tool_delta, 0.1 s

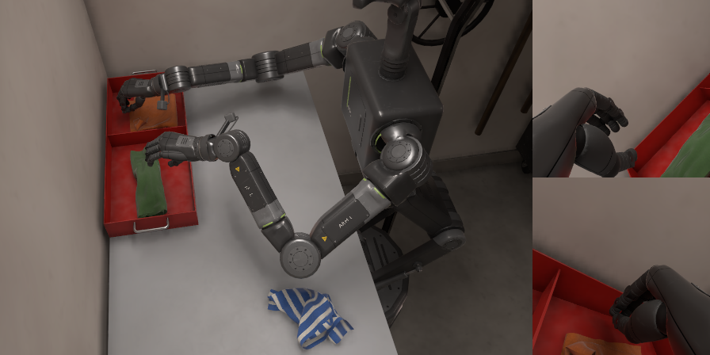R -446 1158 1188, -45 89 4, -89 -45 8, 0, tips 13 43 123, 22 51 126, 4 51 126, -13 51 121, -28 53 109. L -263 1007 853, -52 85 11, 83 53 -17, 32, tips 15 -23 124, 21 -70 125, 4 -70 125, -12 -71 122, -27 -72 109. Base. Camera 1234, 0 79 62, 100 0 0

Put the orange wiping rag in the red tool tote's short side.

R490494497506501497500t502501500i500498500m499499500r500500500l500500500 L500500500t500500500i500500500m500499500l500500501 B500500500
